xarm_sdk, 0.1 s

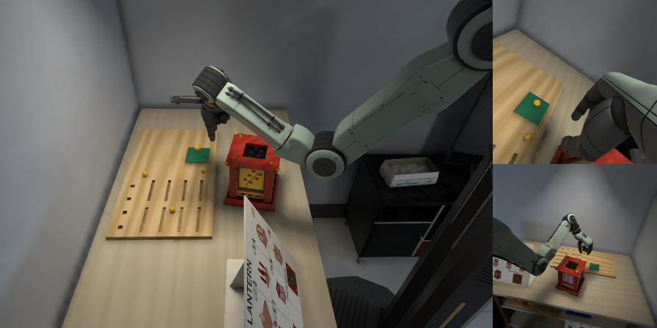R 663 -52 205, -1 0 -100, 33 -94 0, 18, tips 19 30 149, 20 83 150, 8 53 89, -13 48 79. Base. Camera 228 728 846, 28 -70 -66, -91 -40 3
arm.set_servo_cartesian([663.4, -51.9, 205.0, 179.8, 0.4, 19.4])
arm.set_gripper_position(133)
arm.move_thumb(19.0, 30.4, 148.8)
arm.move_index(19.8, 82.5, 150.2)
arm.move_middle(7.9, 52.7, 89.3)
arm.move_ring(-13.2, 48.0, 79.2)
base.move(0.0, 0.0, 0.0)

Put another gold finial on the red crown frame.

arm.set_servo_cartesian([690.9, -41.8, 168.9, 180.4, -0.4, 15.9])
arm.set_gripper_position(132)
arm.move_thumb(18.9, 30.5, 148.8)
arm.move_index(19.3, 82.4, 149.5)
arm.move_middle(7.9, 52.8, 89.7)
arm.move_ring(-13.2, 48.0, 79.4)
